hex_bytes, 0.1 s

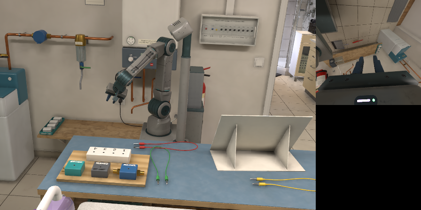R -243 683 1810, -40 75 53, -91 -38 -14, 28. Base. Camera 1705, 1 36 93, 100 -4 0

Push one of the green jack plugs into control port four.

9047C97BC8BC861974BE2800800800
